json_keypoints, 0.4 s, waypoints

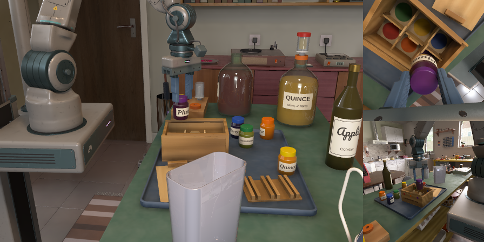R 420 63 181, 0 0 -100, -72 -69 0, 39. Camera 478 -916 466, -6 94 -35, 100 6 -1
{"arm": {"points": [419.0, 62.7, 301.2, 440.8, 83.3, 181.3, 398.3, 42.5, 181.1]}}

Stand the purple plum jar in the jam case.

{"arm": {"points": [404.1, 73.8, 293.1, 411.8, 81.2, 173.2, 397.5, 66.8, 173.1]}}
